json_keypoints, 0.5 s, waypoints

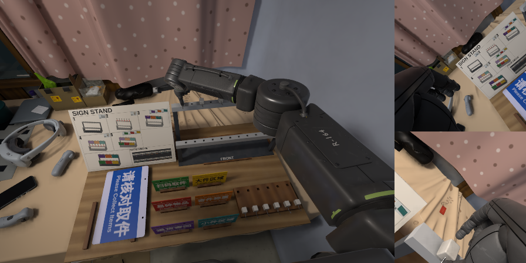R 691 -27 349, 0 -11 -99, 100 0 0, 19, tips 13 18 105, 13 62 106, 6 37 62, -8 34 54, -18 33 49. L 266 386 581, 0 0 -100, -100 0 0, 81, tips 13 10 103, 18 -89 104, 3 -90 105, -11 -90 102, -24 -88 86. Base. Head -8 50. Camera 129 -9 821, 63 -9 -77, -14 -99 0
{"right": {"points": [691.1, -13.8, 468.7, 671.7, -26.7, 349.4, 710.6, -26.8, 349.4], "thumb": [12.7, 17.7, 104.9], "index": [12.7, 61.9, 105.9], "middle": [5.7, 36.5, 62.3], "ring": [-8.5, 33.9, 54.3], "little": [-18.5, 33.4, 48.9]}, "left": {"points": [266.3, 386.2, 701.5, 215.8, 386.0, 581.6, 316.4, 386.1, 581.4], "thumb": [12.6, 10.4, 103.3], "index": [17.7, -89.0, 104.3], "middle": [3.3, -89.5, 105.3], "ring": [-10.5, -90.1, 102.1], "little": [-23.7, -87.9, 85.8]}, "base": [0.0, 0.0, 0.000], "head": [-0.141, 0.873]}

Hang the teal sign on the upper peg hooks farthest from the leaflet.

{"right": {"points": [638.6, -13.9, 496.4, 619.0, -26.6, 377.0, 658.2, -26.7, 377.1], "thumb": [12.6, 18.0, 104.9], "index": [12.6, 62.5, 105.9], "middle": [5.7, 36.6, 62.8], "ring": [-8.4, 33.9, 55.3], "little": [-17.9, 32.4, 50.5]}, "left": {"points": [265.9, 385.9, 701.6, 215.4, 385.7, 581.7, 316.0, 385.7, 581.5]}}
